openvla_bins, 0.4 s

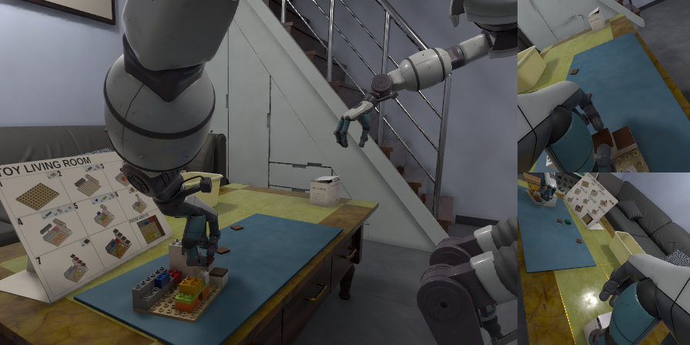R 377 -119 1340, -2 99 16, -98 2 -20, 50, tips 22 23 153, 30 93 155, 6 93 154. L -118 195 738, 10 99 10, -26 12 -96, 13, tips 25 -34 133, 26 -80 135, 9 -55 79. Camera 369, 1 -99 -16

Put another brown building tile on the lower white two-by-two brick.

128 128 128 128 128 128 106 128 128 128 128 128 128 128 128 128 128 126 128 128 128 128 35 128 131 129 128 126 129 128 128 129
